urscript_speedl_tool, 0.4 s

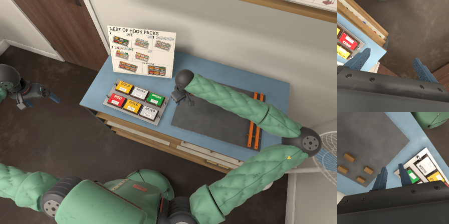R 82 812 394, 0 100 0, -80 0 -61, 30. L -570 709 332, 0 100 0, -98 0 -17, 110. Base. Camera 1000, 2 93 37, 100 -2 0

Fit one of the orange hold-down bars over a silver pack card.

speedl(in_tool([0.133, -0.194, 0.002, -0.02, -0.01, 0.51]), a=5) # right
rq_move(185) # right
speedl(in_tool([0.000, 0.000, 0.000, 0.00, 0.00, 0.00]), a=5) # left
rq_move(0) # left
set_base([0.000, 0.000, 0.000])
